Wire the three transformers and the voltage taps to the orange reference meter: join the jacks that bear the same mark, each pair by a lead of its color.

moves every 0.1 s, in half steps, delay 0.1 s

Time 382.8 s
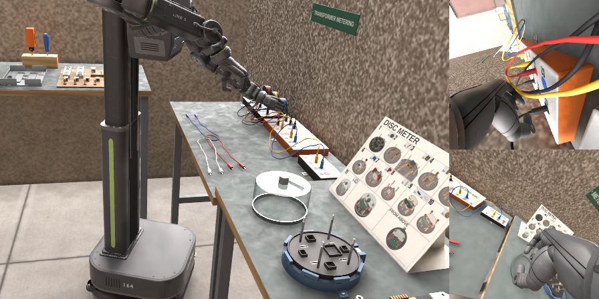C524 R518595571500600500600500502012t514522591i514557592m505537562r492534555l482533550e428526545 L585662739589545508482518597011t514478591i514444592m505465560r492467553l482467547e482607768

L399464432498504532500t500501499i500498500l500500502
L396488420499504541500i500501500
L394506414497504545500r500499501
L392514413496504547500
L391516415496504547500
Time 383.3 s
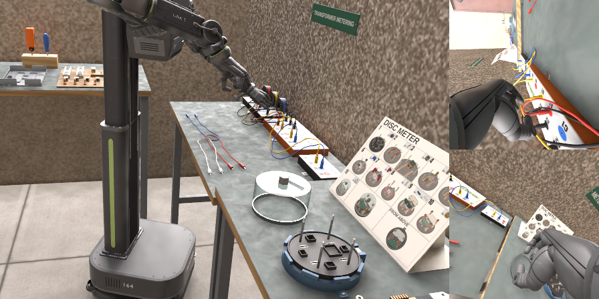C524 R518595571500600500600500502012t514522591i514557592m505537562r492534555l482533550e428527544 L564657724574567506480514597015t514480590i514441592m505464563r492467555l482468550e475595781

L391518415498502548500
L393520416498502548500
L394520414498502548500
L395520412495502548500
L395520412495502548500
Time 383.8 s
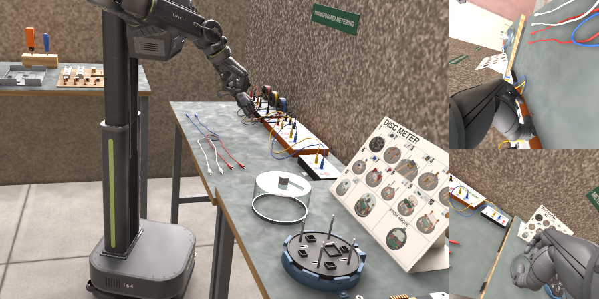C524 R518595571500600500600500502012t514522591i514557592m505537562r492534555l482533550e428526544 L540662706548588504477508597015t514480590i514441592m505464563r492466555l482468550e480590783

L395522412495500548500
L397522413496500547500
L398524416496498547500
L403526418495498544500
L422536436497498536500
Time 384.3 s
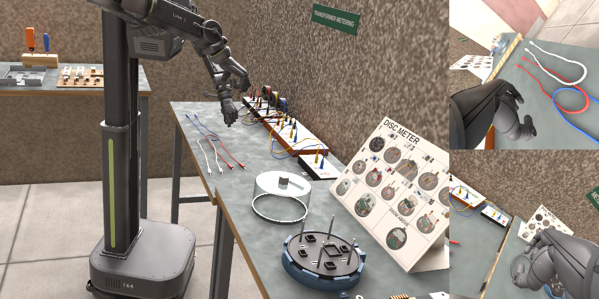C524 R518595571500600500600500502012t514522591i514557592m505537562r492534555l482533550e428526544 L517668687515599502475502597015t514480590i514441592m505464563r492466555l482468550e483598776

L446542455497500525500
L472532479
L488518492
hold
hold
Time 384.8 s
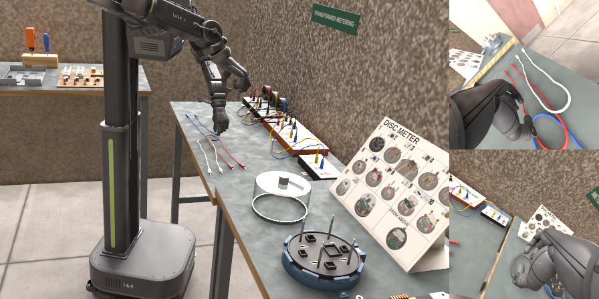C524 R518595570500600500600500502012t514522591i514557592m505537562r492534555l482533550e428526544 L508674679500600500474500597015t514480590i514441592m505464563r492466555l482468550e483606769

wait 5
L499500502
hold
hold
L498520504
L499540508
L499554508
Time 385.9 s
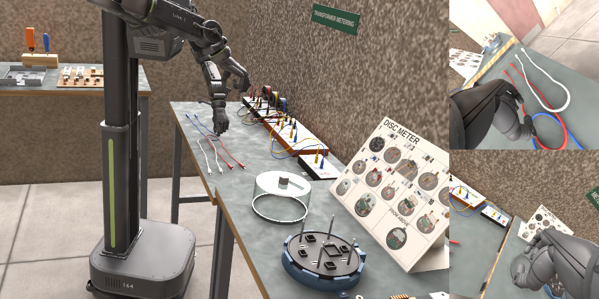C524 R518595570500600500600500502012t514522591i514557592m505537562r492534555l482533550e428526544 L508676680500600500474500597015t514480590i514441592m505464563r492466555l482468550e483606769

L498550505
L497534503
hold
hold
hold
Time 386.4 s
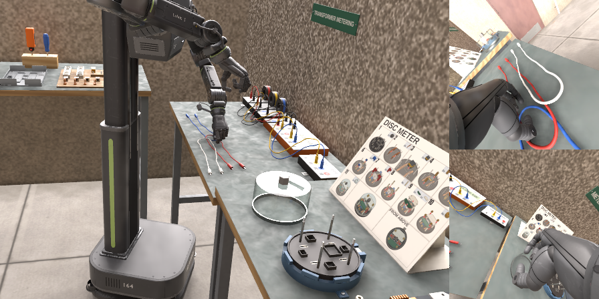C524 R518595570500600500600500502012t514522591i514557592m505537562r492534555l482533550e428526544 L508684680500600500474500597015t514480590i514442591m505464563r492466555l482468550e482608767

Lt500498500i500502501
Lt500496500i500504501
hold
Lt500496500i500504501
Li500504501
Li500504501
Lt500498500i500504501
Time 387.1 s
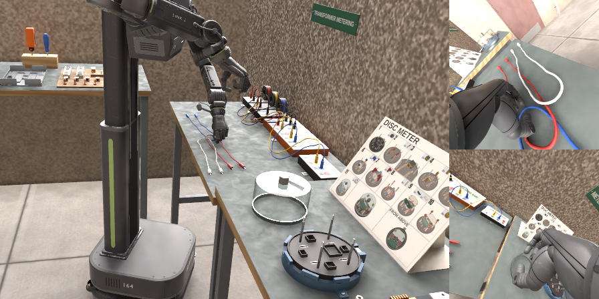C524 R518595570500600500600500502012t514522591i514557592m505537562r492534555l482533550e428527544 L508684680500600500474500597008t514475590i515446591m505464563r492466555l482468550e482608767

Lt500498500i500504501
Lt500497500i500504501
Li500504501
Lt500497500i500504500
Lt500497500i500504500
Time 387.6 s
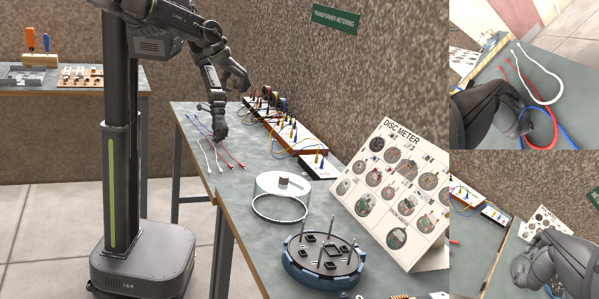C524 R518595570500600500600500502012t514522591i514557592m505537562r492534555l482533550e428527544 L508683680500600500474500597002t514472590i515452591m506464563r492466555l482468550e482608767

Lt500496500i500504500
Lt500496500i500504500
Lt500496500
L498504504t500496500i500504500
Lt500500499i500500501
Lt501496498i501504498m500500499
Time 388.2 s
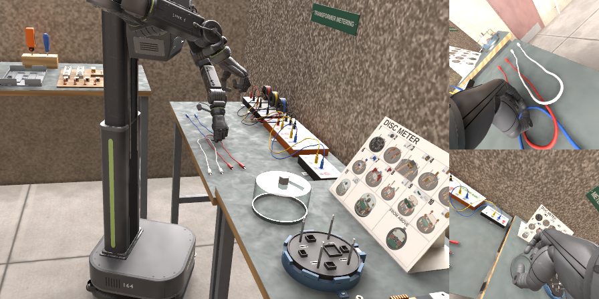C524 R518595570500600500600500502012t514522591i514557592m505537562r492534555l482533550e428526544 L508683680500600500474500597000t514469591i516456592m506464563r492466555l482468550e482608767

Lt502492495i502508495m500500497r500500498l500500498
Lt502489494i502510494l501500498
L498500504m500500497r500500497
L498478504499500502500m500500497l501499498
L499454506r500500498
